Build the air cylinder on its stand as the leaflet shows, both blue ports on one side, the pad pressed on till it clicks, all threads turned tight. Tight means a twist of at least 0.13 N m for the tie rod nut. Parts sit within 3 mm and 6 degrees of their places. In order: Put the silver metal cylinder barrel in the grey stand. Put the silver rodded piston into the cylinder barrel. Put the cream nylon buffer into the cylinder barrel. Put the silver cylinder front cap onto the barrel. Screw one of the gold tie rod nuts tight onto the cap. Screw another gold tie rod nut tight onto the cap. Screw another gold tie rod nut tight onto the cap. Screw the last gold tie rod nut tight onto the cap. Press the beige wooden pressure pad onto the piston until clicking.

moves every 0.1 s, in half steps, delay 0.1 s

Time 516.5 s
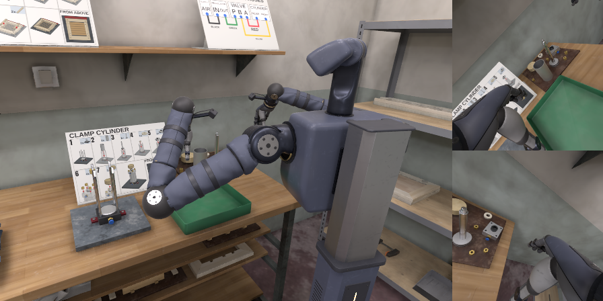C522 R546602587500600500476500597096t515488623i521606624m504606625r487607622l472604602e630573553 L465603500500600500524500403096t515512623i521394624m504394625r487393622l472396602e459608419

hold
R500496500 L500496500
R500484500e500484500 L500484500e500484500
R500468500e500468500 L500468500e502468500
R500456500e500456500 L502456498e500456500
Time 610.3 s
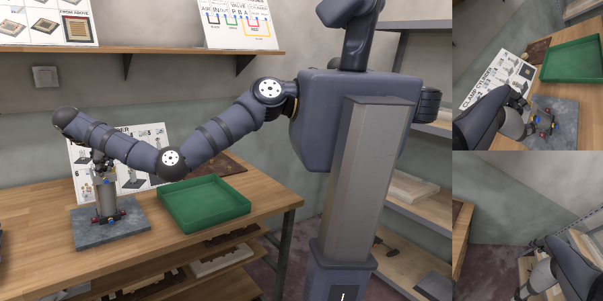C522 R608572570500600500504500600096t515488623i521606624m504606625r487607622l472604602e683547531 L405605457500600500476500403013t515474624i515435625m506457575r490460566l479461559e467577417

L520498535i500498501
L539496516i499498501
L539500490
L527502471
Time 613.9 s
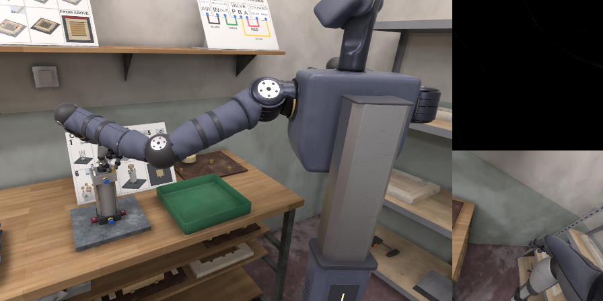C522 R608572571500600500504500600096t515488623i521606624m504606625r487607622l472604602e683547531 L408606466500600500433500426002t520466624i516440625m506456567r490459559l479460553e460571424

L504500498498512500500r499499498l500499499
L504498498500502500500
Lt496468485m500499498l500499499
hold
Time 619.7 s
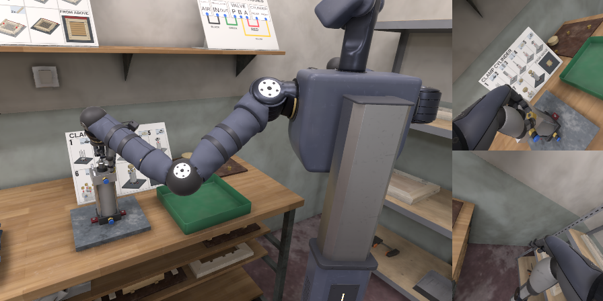C522 R608572571500600500504500600096t515488623i521606624m504606625r487607622l472604602e683547531 L408606466499600500523500403003t515466624i516441625m506456567r490459560l478460554e477584409

L498504498498552496500
L500504498498554498500
L502504498500556500500t499468485m500499499r500499498l500499499
L502504498500552500500
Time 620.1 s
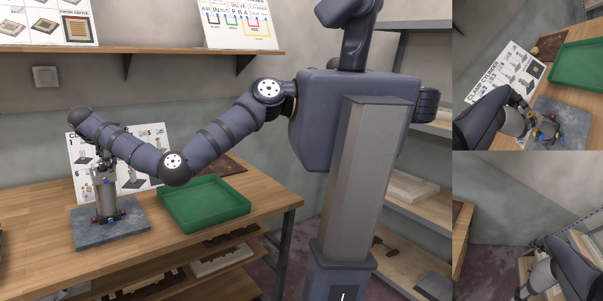C522 R608572571500600500504500600096t515488623i521606624m504606625r487607622l472604602e683547531 L407606466500600500489500401002t520466624i516441625m506456564r490458557l478459552e470579413

L504504496498534498500
Lt493469485i507533483
hold
hold
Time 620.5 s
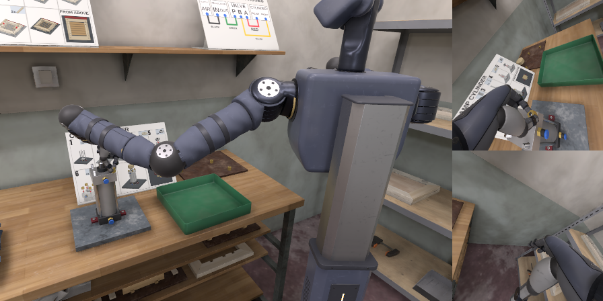C522 R608572571500600500504500600096t515488623i521606624m504606625r487607622l472604602e683547531 L407606466500600500465500406002t524465623i516441625m506455563r490457556l478458551e466575417

Lt495484494i503518493
L506500496t501500500i500501500
L506484498t500502500i500499500
L510470504500500500500t500503500i500498500
L522464533500496500500t500504500i500498499
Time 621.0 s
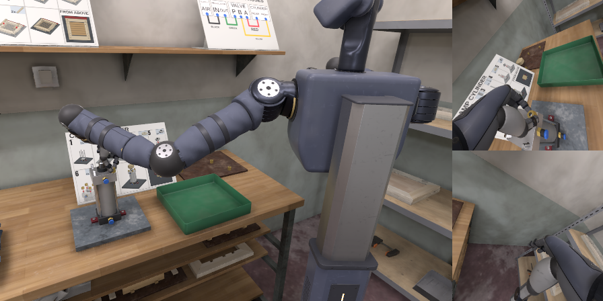C522 R608572571500600500504500600096t515488623i521606624m504606625r487607622l472604602e683547531 L408605466500600499465500406005t524466624i515437626m506455563r490457556l478458551e466575417

L537470564500492500500t497507501i499494500m500501503r500501502l501501502
L546486584500488500500t494506501m500502504r500501504l500501503
L552502593500484500500t493505500m500501507r500503505l501502506
L552512593502484500500t495502500m500500506r500501506l500501503
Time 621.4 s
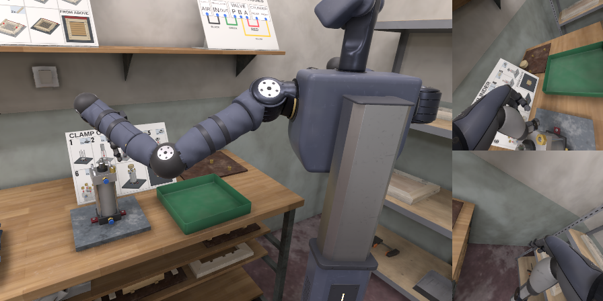C522 R608572571500600500504500600096t515488623i521606624m504606625r487607622l472604602e683547531 L415599478500600499471499404013t521472624i515433625m506456566r490458558l478459552e466577418

L554516593502484500500t497501500i500499500r500500504e506518510
L554520593502484500500m500500504r500499503l500500502
L552522593502484500500t499500500m500500502r500500502
L552524593500484500500t499500500m500500502
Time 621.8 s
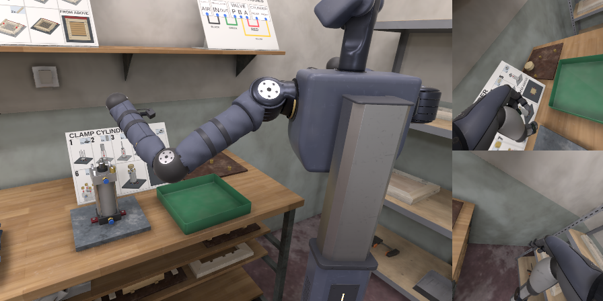C522 R608572571500600500504500600096t515488623i521606624m504606625r487607622l472604602e683547531 L426602498500600499483499402016t516475624i515431626m506457572r490459564l478460556e468581420

L552524593500484500500r500501501l500500501
L552526593502484500500
L552526591502484500500r500500501l501500501
L552526591502484500500e478490541
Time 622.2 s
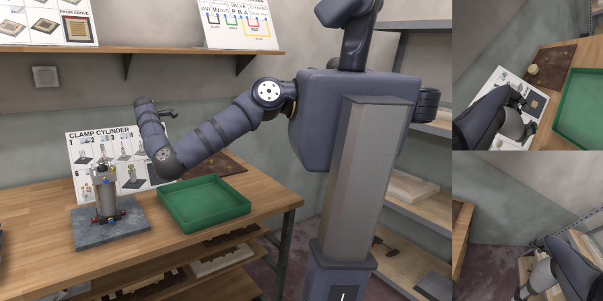C522 R608572571500600500504500600096t515488623i521606624m504606625r487607622l472604602e683547531 L438608519500600499495499400016t515475624i515431626m506457573r490460566l478460558e465582427

L550528591502484500500m500500501e474482547
L550530591500484500500l500501501e475484557
L550530593500484500500e475482567
L550530593502482500500
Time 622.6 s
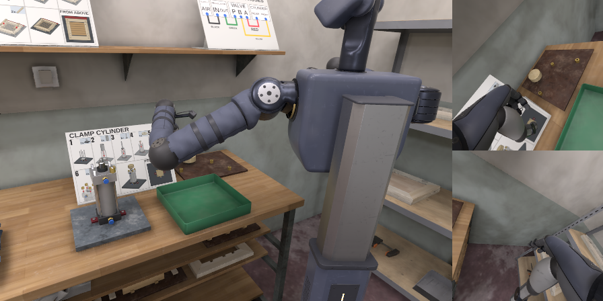C522 R608572571500600500504500600096t515488623i521606624m504606625r487607622l472604602e683547531 L449614539500600499507499400016t515475624i515431626m506457574r490460566l479460559e460579438

L550530591502482500500
L548532588502484500500e504516586
L546532588502484502500e526546591
L548534590500484502500
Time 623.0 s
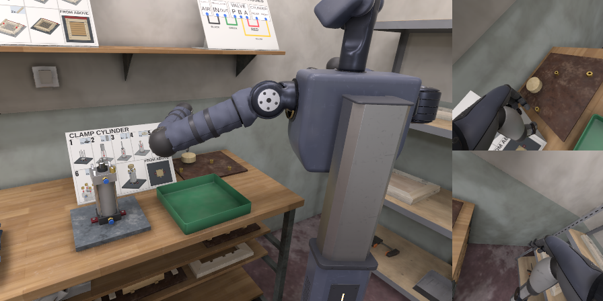C522 R608572571500600500504500600096t515488623i521606624m504606625r487607622l472604602e683547531 L460621559501600499519499402016t515475624i515431626m506457574r490460566l478461560e457578456

L550534593500484500500
L552536591502484500500
L552538589502484500500
L548540586500484502500
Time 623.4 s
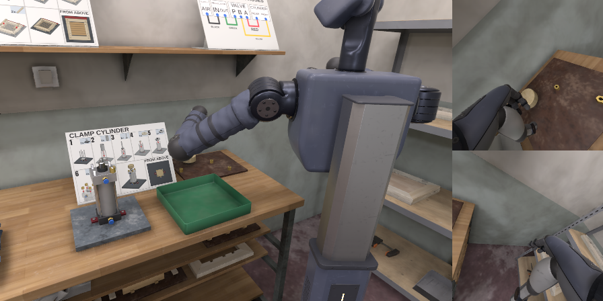C522 R608572571500600500504500600096t515488623i521606624m504606625r487607622l472604602e683547531 L471628579501600500531499405016t515475624i515431626m506457574r490460566l478461560e468590477

L546542582500484502500
L541544570500486502500
L533542558500488500500
L524540543500492500500
